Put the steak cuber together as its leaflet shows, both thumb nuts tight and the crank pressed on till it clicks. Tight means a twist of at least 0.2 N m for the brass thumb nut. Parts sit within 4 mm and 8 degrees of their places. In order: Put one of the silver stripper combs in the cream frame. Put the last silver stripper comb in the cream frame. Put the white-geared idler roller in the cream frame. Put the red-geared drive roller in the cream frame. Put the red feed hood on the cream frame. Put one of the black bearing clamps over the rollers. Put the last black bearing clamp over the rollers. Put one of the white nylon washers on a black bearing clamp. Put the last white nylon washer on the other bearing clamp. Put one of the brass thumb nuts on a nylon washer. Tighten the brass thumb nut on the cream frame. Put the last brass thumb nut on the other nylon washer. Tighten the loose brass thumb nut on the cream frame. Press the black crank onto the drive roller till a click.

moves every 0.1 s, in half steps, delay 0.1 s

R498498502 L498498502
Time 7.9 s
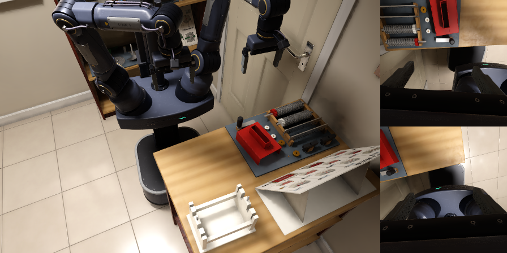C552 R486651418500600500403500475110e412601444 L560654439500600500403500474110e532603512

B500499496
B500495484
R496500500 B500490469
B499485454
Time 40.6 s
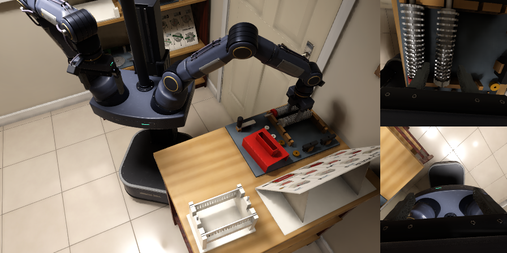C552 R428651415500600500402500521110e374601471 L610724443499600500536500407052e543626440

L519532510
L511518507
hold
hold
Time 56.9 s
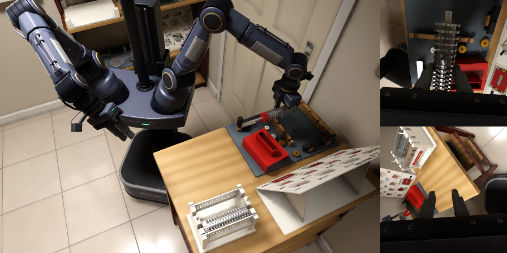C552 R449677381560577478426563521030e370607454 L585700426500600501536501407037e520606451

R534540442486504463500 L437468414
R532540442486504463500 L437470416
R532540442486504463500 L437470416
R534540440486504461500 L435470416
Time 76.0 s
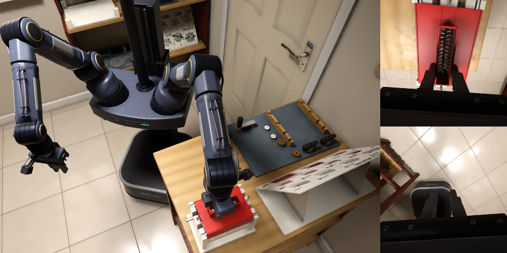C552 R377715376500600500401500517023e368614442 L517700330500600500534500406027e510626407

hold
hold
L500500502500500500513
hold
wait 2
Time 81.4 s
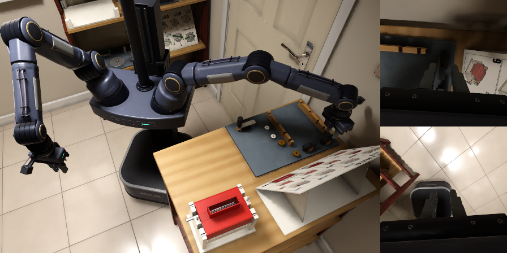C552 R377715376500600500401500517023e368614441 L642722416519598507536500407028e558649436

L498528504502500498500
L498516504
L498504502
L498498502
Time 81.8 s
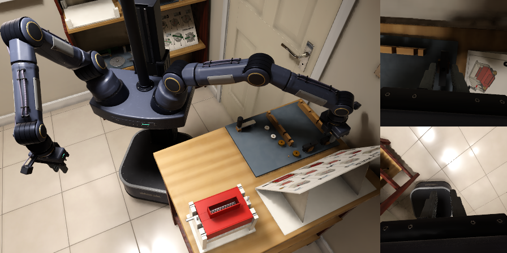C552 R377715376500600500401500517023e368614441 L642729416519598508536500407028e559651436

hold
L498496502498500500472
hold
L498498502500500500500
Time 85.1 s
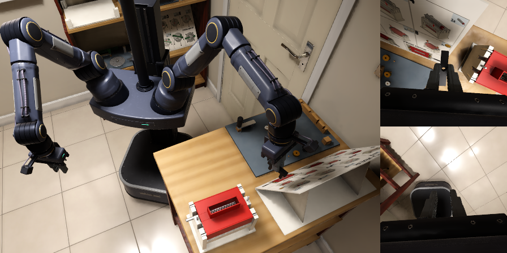C552 R377715376500600500401500517023e368614441 L564684355513598484422500438013e526614436

L415488438500538500500
L417502440498536500500
L437534456500526500500
L459558472500516500500
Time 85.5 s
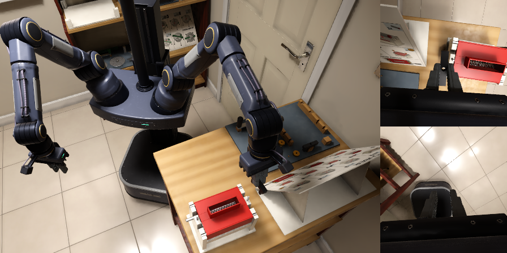C552 R377715376500600500401500517023e368614442 L547683342508598481408500461013e524616430

L481564488
L494550499498502500500
L498526504
L498508504
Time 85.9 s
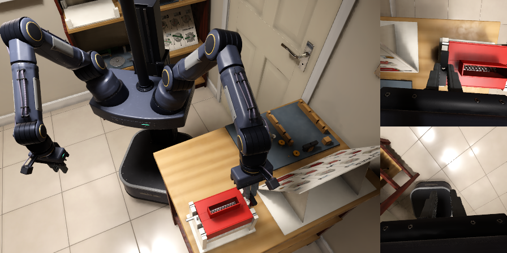C552 R377715376500600500401500517023e368614442 L544696339507598481406500466013e524619426

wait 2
L500500502
L498504502
L498508502
L498510502
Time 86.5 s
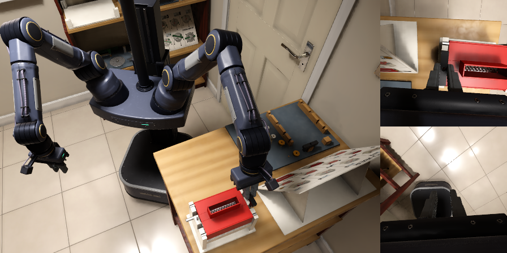C552 R377715376500600500401500517023e368614442 L544697339507598480406500466013e525619426

L498510502
L498508502
L500508502
L500510504
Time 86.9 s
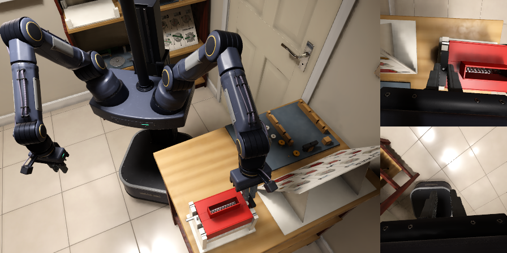C552 R377715376500600500401500517023e368614442 L543699339507598480406500466013e525619425

L500510502
L498508502
L498508502
L498508502
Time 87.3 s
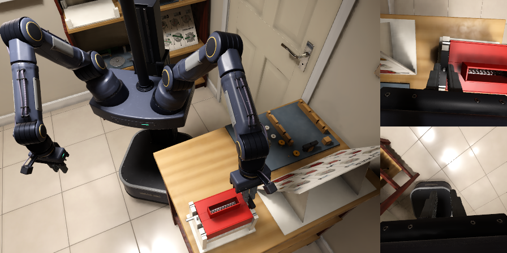C552 R377715376500600500401500517023e368614442 L544702339507598481406500466013e525620424

L498510502
L498510502
L500508502
hold
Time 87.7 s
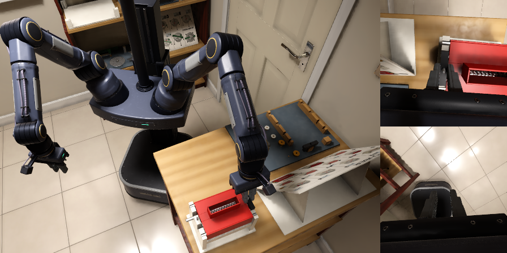C552 R377715376500600500401500517023e368614442 L544704339507598480406500466013e525621424

hold
L498498502
hold
hold
hold
L498498502500500500511
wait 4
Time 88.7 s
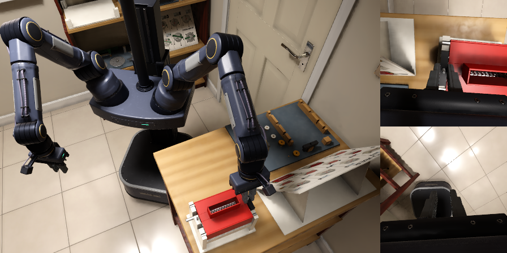C552 R377715376500600500401500517023e368614442 L544704339507598481406500466018e525621424

hold
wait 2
L500470502
L502442504
L514428517500492500500
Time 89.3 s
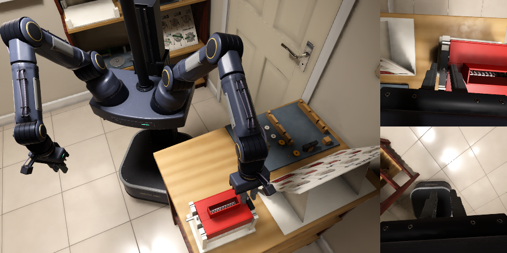C552 R377715376500600500401500517023e368614442 L544703339507598481406500466024e525620424

L529436529500484500504
L547462543500474500500
L560490554500466500500
L566508560500462500500
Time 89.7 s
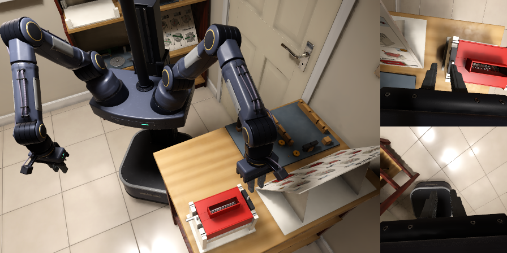C552 R377715376500600500401500517023e368614442 L549691345509598481410500456027e524616430

L564514560500462500500
L562516560500462500500
L562516558500462500500
L562516556500464500500
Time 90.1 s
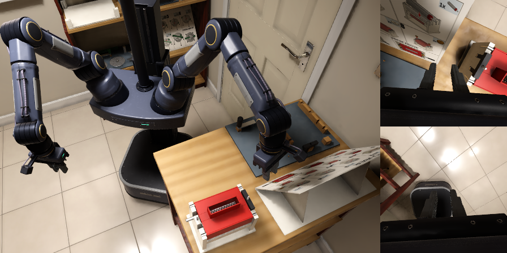C552 R377715376500600500401500517023e368614441 L563694357514598485426500433028e525614435

L562516556500464500500
L560516556500462500500
L558514556500462498500
L558514556500464498500
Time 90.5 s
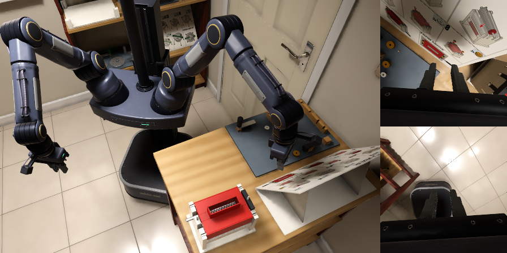C552 R377715376500600500401500517023e368614441 L577697368517598489448499415028e526614437

L558514556500464500500
L558516554500464500500
L558516554502462500500
L558514556500462500500
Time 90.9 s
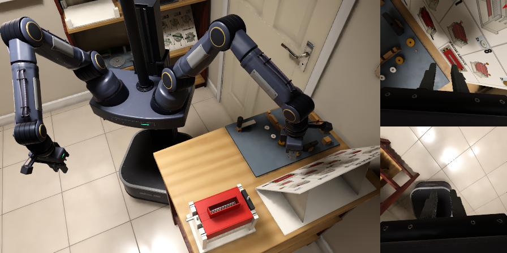C552 R377715376500600500401500517023e368614441 L590701380520598494472500404028e529615437

L558514556500464500500
L558516558500464500500
L560520560500462500500
L562524558500462498500e532528497
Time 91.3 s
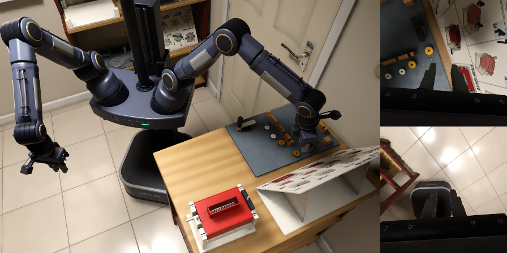C552 R377715376500600500401500517023e368614441 L603705391520598500500500400028e533619436

L562530558500464498500
L558542556500468500500
L551550551500470500500
L536552535500480498500
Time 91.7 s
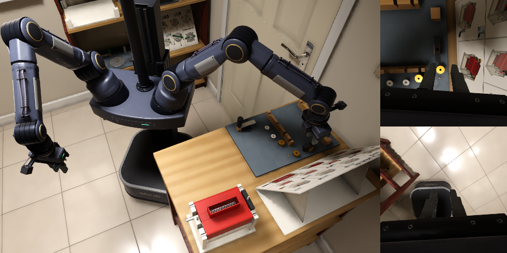C552 R377715376500600500401500517023e368614442 L616712403519598506526500404028e540626435

L518544518500490498500
L503524510
hold
L498498502
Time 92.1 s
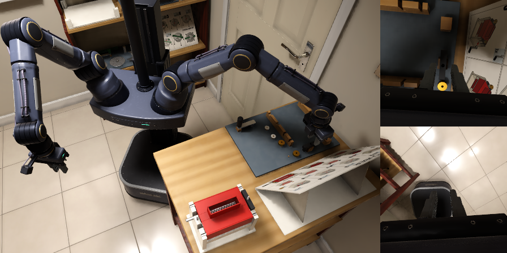C552 R377715376500600500401500517023e368614442 L621721408519598508536500407028e545631433

hold
L498500502
L498514502
L500528502
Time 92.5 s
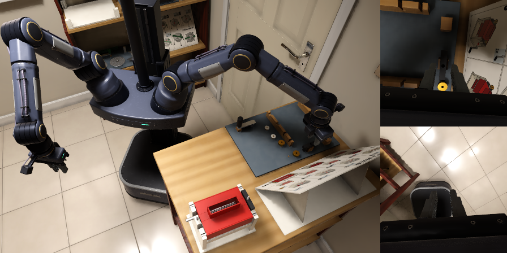C552 R377715376500600500401500517023e368614441 L621722408519598508536500407028e545631433

L500534502
L498528502
L498516502
hold
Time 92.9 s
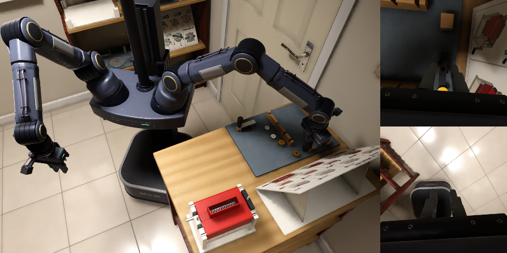C552 R377715376500600500401500517023e368614442 L621728408519598508536500407028e546634432

hold
hold
L498498502500500500472
hold
hold
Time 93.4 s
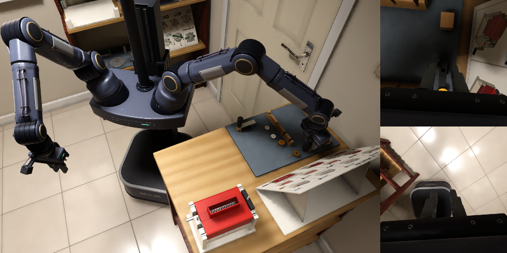C552 R377715376500600500401500517023e368614442 L621729408519598508536500407026e547635432

hold
hold
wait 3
L498468502
L496436502
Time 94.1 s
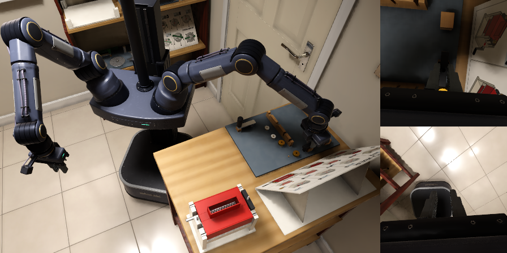C552 R377715376500600500401500517023e368614442 L621729408519598508536500407013e547635432

L492410497
L483402490500506500500
L459412472500516500500
L435432456500522500500
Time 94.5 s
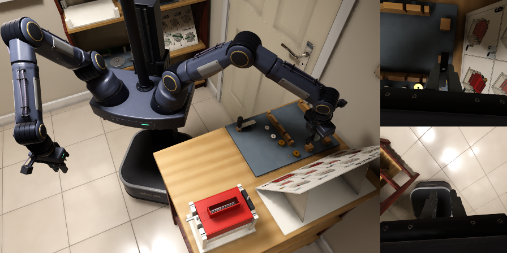C552 R377715376500600500401500517023e368614442 L620712407520598507534500406013e542627434

L418448444500528500500
L413460441500532502500
L413470441500532502500
L411476441500532500500
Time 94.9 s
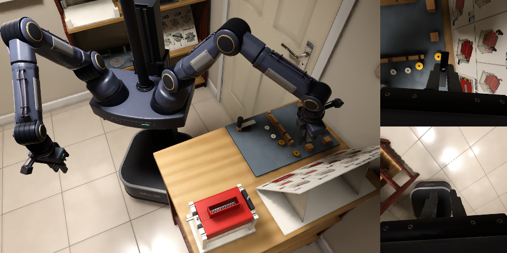C552 R377715376500600500401500517023e368614441 L604701396521598503515500401013e532618437

L407478439500536500500
L409478439500536500500
L411476439500536500500
L411476439498534500500
